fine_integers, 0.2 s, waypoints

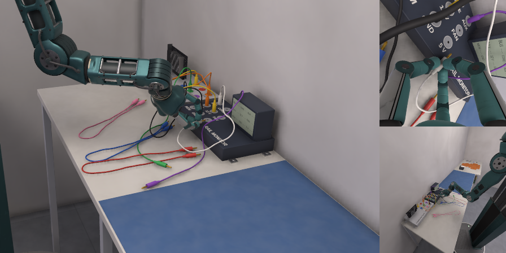R 435 -304 55, 68 -31 -67, -5 -93 37, 8, tips 0 -14 152, 8 4 150, -12 7 152. Base. Camera -589 -1072 677, 71 54 -45, 63 -77 6
43485,-30385,5477,25679,1261,10190,815,0,-1386,15154,775,448,15004,-1239,715,15167,0,0,0

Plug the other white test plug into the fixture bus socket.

43429,-30378,5166,25346,1272,10513,964,0,-1539,15158,771,419,14992,-1339,765,15167,-4,0,-1
